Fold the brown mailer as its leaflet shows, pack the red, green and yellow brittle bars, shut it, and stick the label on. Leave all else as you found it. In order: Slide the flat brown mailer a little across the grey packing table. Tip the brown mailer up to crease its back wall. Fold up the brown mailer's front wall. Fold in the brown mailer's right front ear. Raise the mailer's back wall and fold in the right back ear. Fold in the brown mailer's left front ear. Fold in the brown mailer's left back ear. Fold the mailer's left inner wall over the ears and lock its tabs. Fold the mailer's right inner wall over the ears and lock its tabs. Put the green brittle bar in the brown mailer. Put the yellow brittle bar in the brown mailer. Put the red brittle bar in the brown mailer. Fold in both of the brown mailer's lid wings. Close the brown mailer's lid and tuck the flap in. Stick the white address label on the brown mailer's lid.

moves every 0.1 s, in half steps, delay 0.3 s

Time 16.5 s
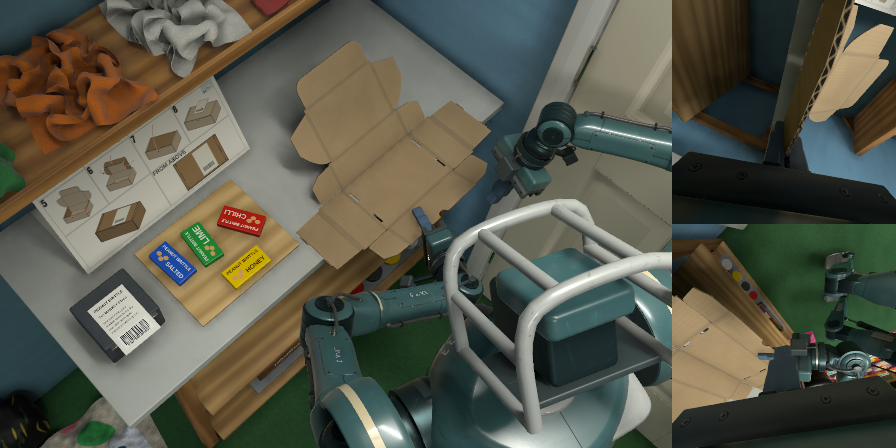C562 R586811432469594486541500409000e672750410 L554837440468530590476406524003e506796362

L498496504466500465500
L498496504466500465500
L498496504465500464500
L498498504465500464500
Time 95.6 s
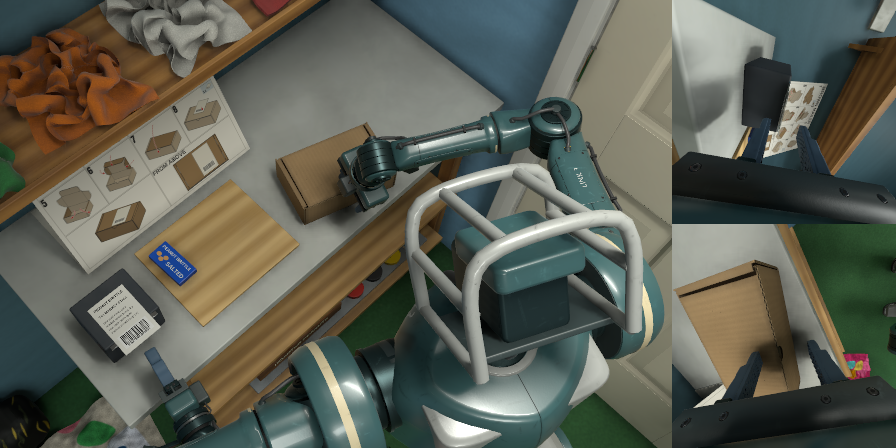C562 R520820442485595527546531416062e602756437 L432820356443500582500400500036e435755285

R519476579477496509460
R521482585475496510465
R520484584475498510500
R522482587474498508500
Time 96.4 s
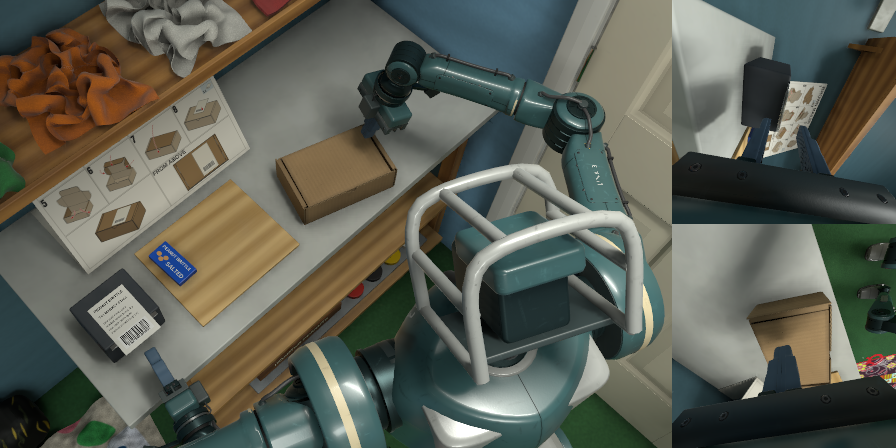C562 R528808472474596494547508412000e607756437 L432820356443500582500400500036e435755285

R508494529
hold
hold
hold
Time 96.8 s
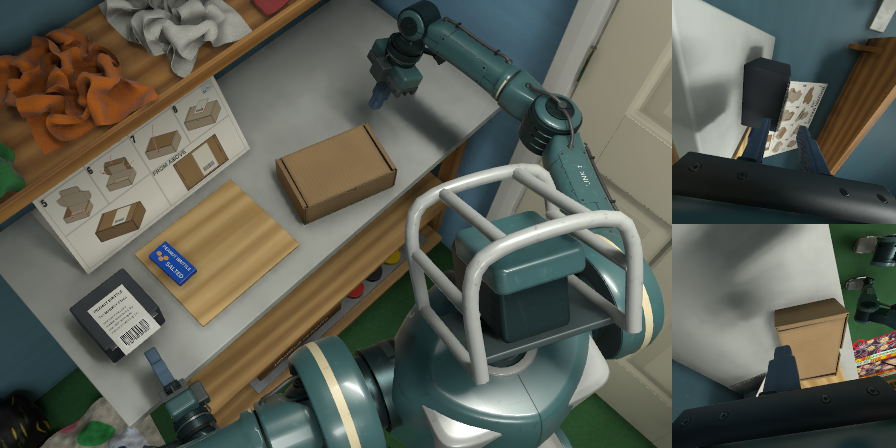C562 R530805482470594483548499413000e598755436 L432820356443500582500400500036e435755285

hold
L486500515500500500490
L475498530500500500486
L469498539
L472500537
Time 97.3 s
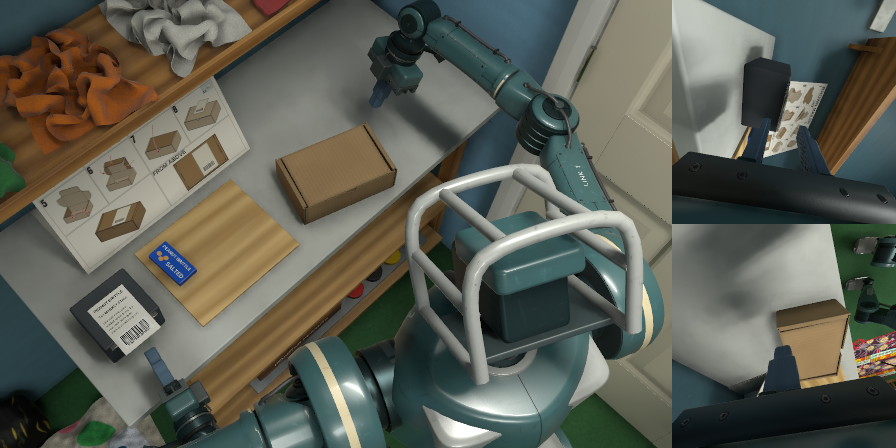C562 R530805483470594484548500412000e598755436 L432820356443500582500400500036e434755285

L481500525
L490500514
hold
hold
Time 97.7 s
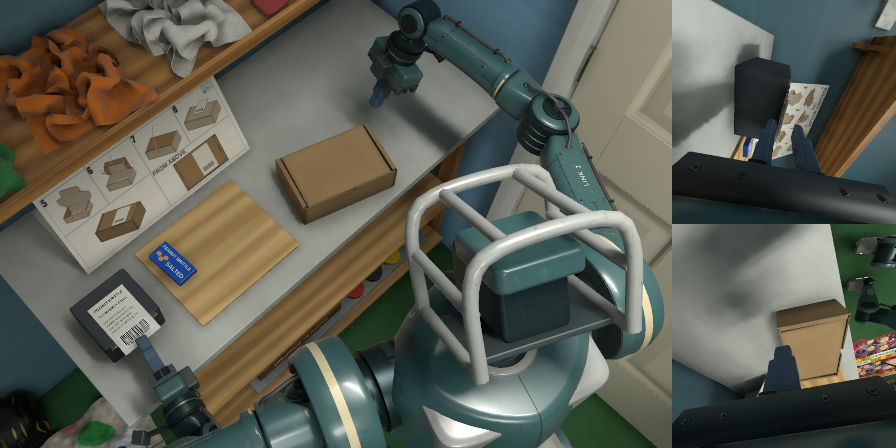C562 R530805483470594484548500412000e598755436 L426820364443500582500400500022e434756286

L500500500500500500478
hold
hold
hold
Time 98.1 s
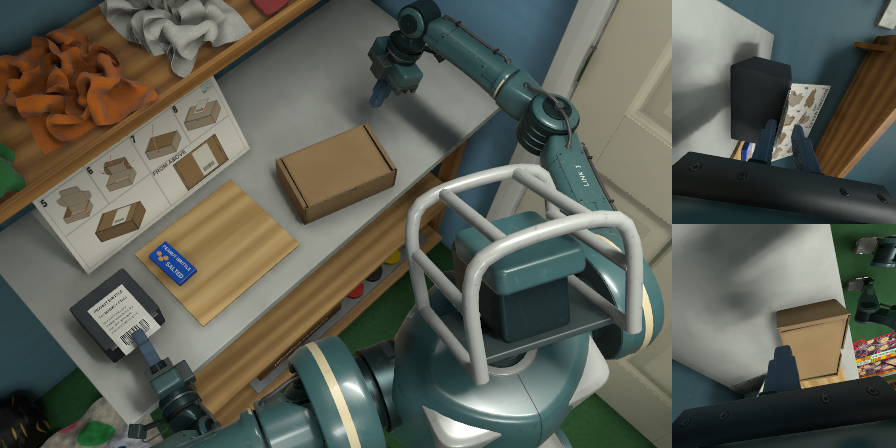C562 R530805483470594484548500412000e598755436 L425820365443500582500400500022e434756286

hold
hold
hold
hold
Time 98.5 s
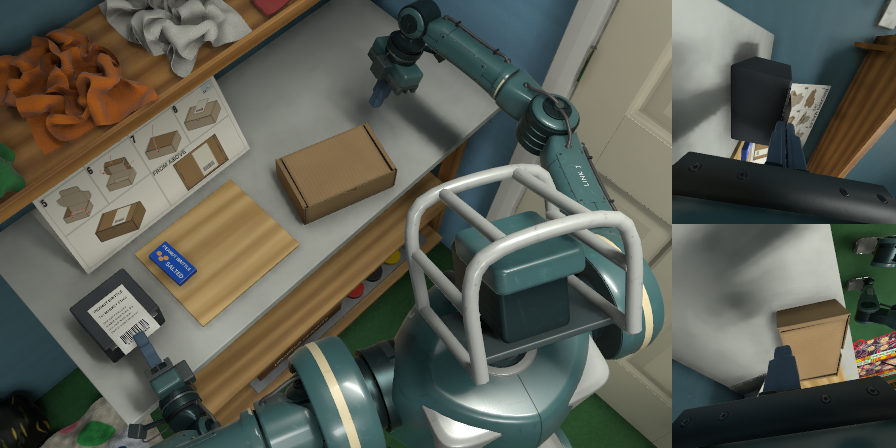C562 R530805483470594484548500412000e598755436 L425820365443500582500400500000e434756286

L502478499
L502458499
L502446499
L501446502
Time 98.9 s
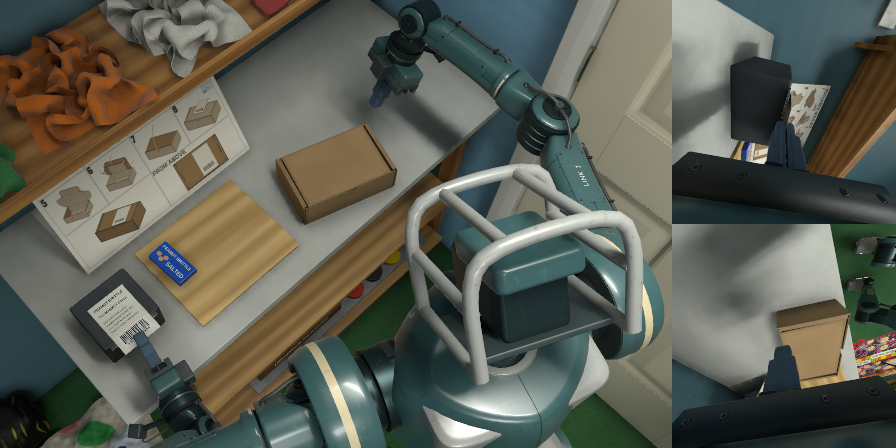C562 R530806483470594484548500412000e598755436 L425818365443500582500400500000e434755285

L507452507
L520460518500502500500
L544476542500504500500
L569490566503508500500
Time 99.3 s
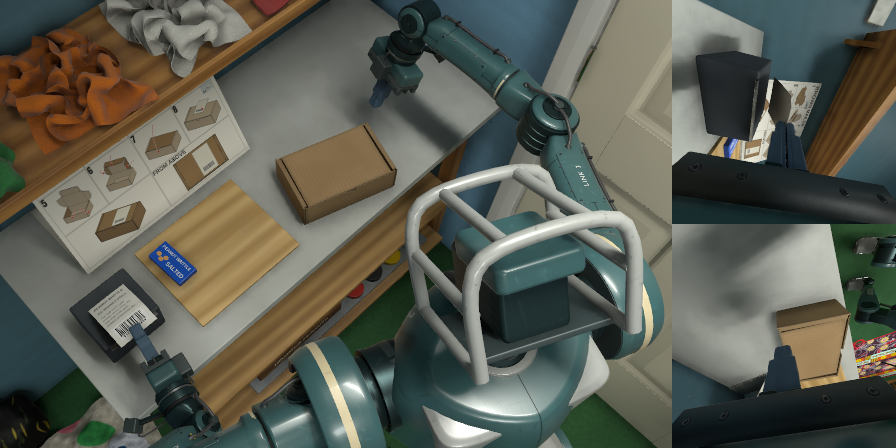C562 R530805483470594484548500412000e598755436 L426807365443500582500400500000e436747280

L583500579503510500500
L585500582500508500500
L585498582500508500500e484572575
L584498580500508500500
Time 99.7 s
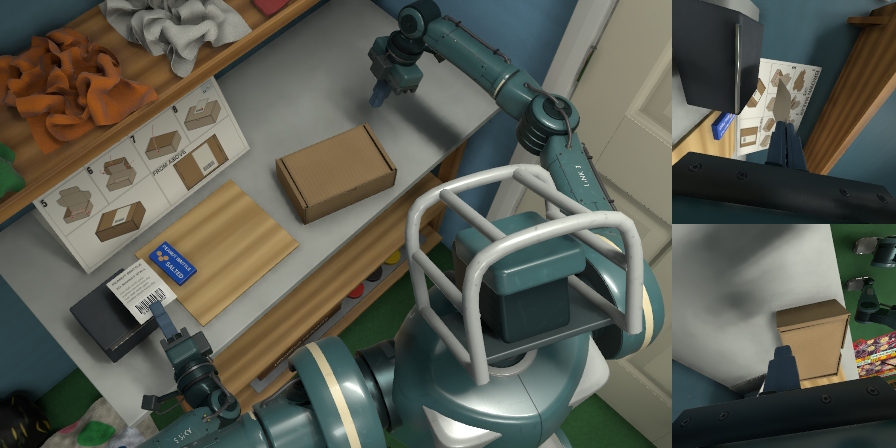C562 R530805483470594484548500412000e598755436 L438804377447500585500400499000e434754286

L584500580500510500500
L584502578500510500500
L583500579500508500500
L584500580500508500500e522560600
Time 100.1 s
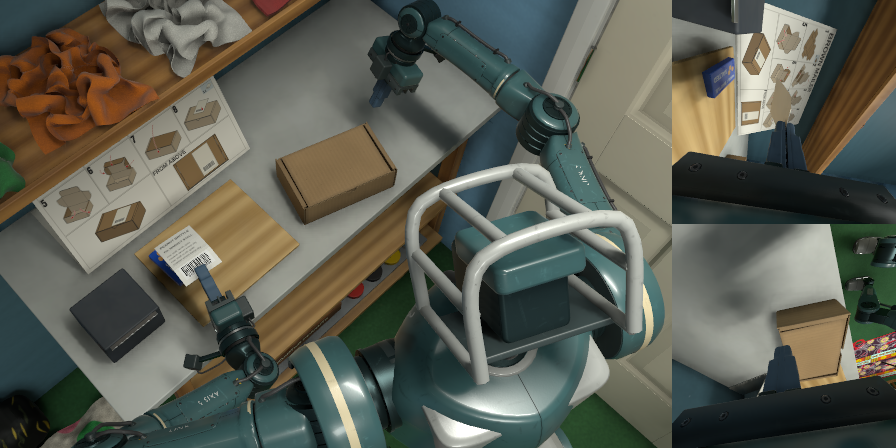C562 R530805483470594484548500412000e598755436 L456804395452500588500400500000e432770303

L584500580500510500500e529552600
L587500581498510501500e538548598
L585500579500508500500e544544594
L584498578500508500500e549536590
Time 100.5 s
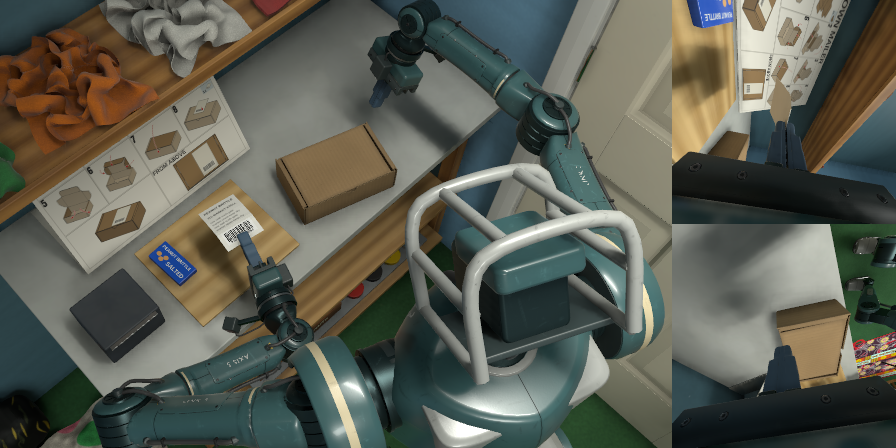C562 R530805483470594484548500412000e598755436 L474804412457499591500400499000e436783323

L585500579500510500500e554530587
R500500500 L584500580499510498500e558524582
L584500580499510498500e563520578
L583502576500508500500e564516573
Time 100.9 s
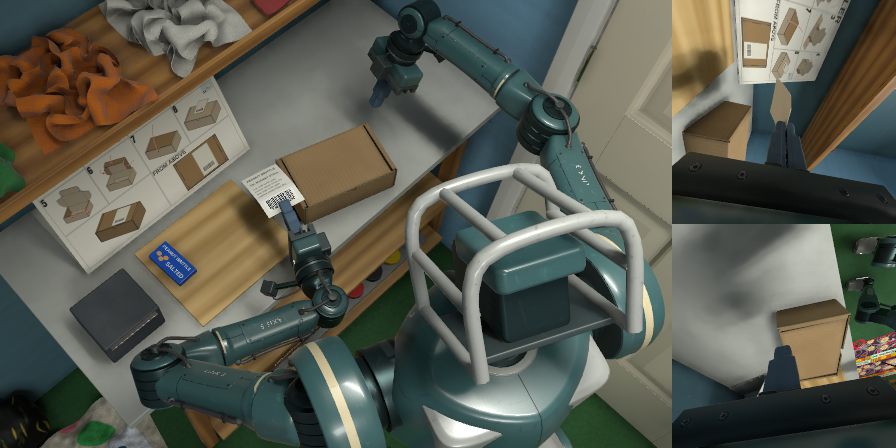C562 R530805483470594484548500412000e598755436 L490804426462500592500400500000e444790338

L579508567500508500500e564514563
L570516554e561514548
L560526541e558516537
L554532531
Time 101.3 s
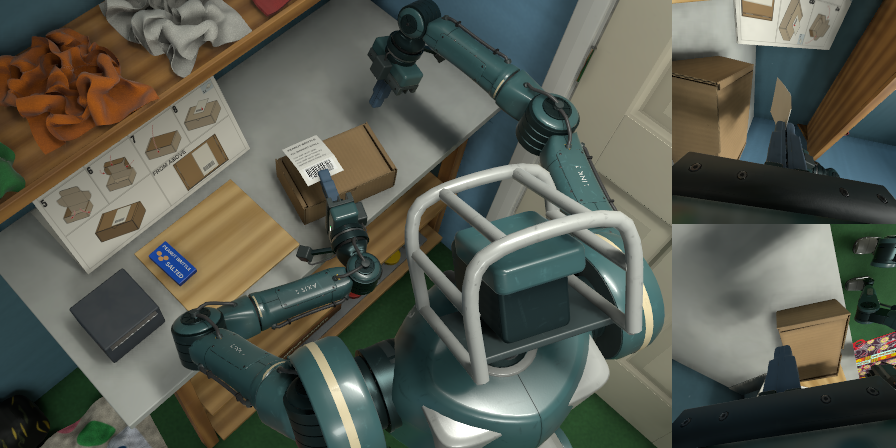C562 R530805483470594484548500412000e598755436 L509805445468500595500400500000e460795358

L532522517
hold
L500500500
hold
